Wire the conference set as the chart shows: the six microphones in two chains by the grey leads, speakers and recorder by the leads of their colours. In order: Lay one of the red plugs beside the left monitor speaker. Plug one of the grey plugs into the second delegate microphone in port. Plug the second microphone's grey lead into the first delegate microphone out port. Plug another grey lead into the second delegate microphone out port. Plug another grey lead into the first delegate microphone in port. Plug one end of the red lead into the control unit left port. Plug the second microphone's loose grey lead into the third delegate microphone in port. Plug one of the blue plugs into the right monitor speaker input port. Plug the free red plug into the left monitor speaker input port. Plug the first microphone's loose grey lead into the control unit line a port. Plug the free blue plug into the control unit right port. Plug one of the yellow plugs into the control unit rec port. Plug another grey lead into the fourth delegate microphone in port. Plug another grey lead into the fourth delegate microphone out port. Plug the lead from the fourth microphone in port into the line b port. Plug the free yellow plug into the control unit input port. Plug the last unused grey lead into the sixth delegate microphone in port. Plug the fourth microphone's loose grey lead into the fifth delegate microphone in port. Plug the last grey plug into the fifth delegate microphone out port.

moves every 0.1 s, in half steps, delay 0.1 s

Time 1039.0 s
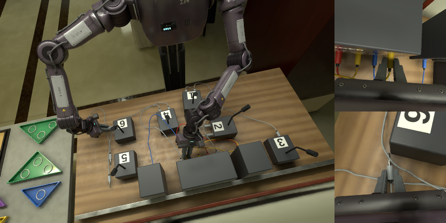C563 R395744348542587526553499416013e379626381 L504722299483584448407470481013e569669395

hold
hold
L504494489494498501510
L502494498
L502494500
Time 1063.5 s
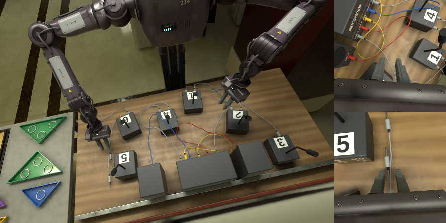C563 R400734314510587451402501480023e370620398 L546689349464591480451500587022e622619417

hold
hold
hold
hold
R504498503
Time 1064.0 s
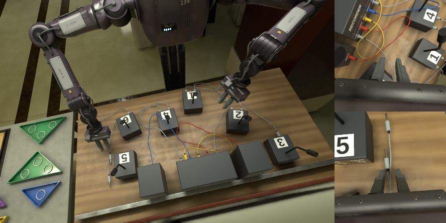C563 R400733314510587451402500480023e370620398 L546689349464591480450500587022e622619417

R504498503
hold
R502498502
hold
hold
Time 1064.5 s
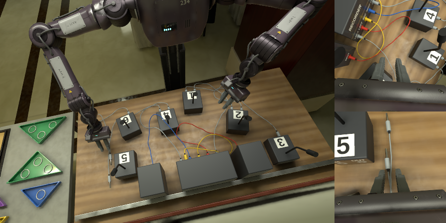C563 R401734314510587451402500480023e370620398 L546689349464591480451500587022e622619417

R513498505501500494500
R527500505503500486500
R544502507504502478500
R556506507505502473500
R570512506506502471500
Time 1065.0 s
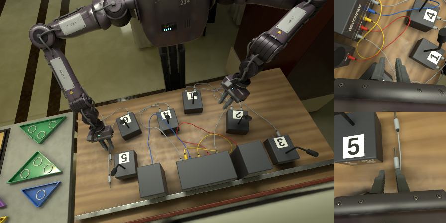C563 R409735315523586454403516481023e371621397 L546689349464591480451500587022e622619417

R577516503504502470500
R567516501503500476500e514518468
R549514498503500484500
R533506486
R518504479500500498500
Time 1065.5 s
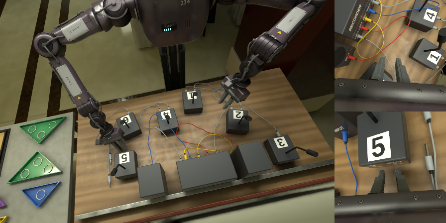C563 R425739314538582457408534483023e374626390 L546689349464591480451500587022e622619417

R510500469
R509498463
R513494443
R516494428
R517492422496500499500
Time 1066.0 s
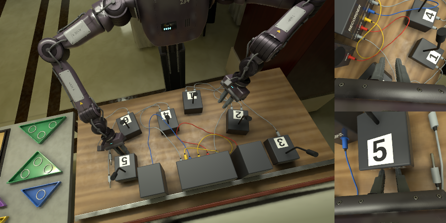C563 R427740305538582458408534483023e378630384 L546689350465591479451500587022e622619416

R514492429
R513490433
R515490434
R514492440
R512490441494500501500
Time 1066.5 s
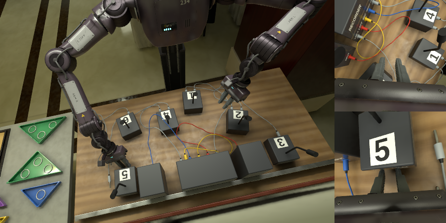C563 R430740290539583459408534482023e385634375 L546689350464591479451500587022e622619417

R512490451
R509492463
R505492475
R504492480
R504494482
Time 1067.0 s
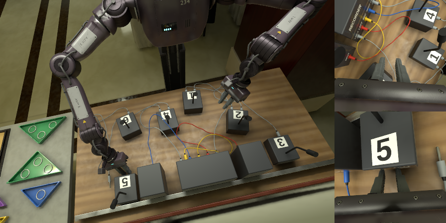C563 R432740284539582459408534482023e389635371 L546689349464591479451500587022e622619417

hold
hold
hold
R486488509495500503500e489486506
R467480522494500509500
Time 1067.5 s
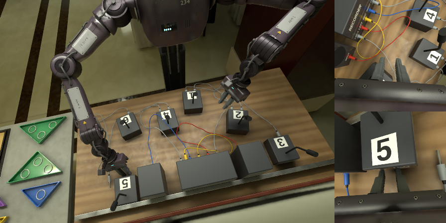C563 R431738283538582457407533481023e388634372 L547689349464591480450500587022e622619417

R442478527496500522500
R429478518494500529500
R424482503494498531500 L501498504
R426486491494494529500
R438490486495492524500
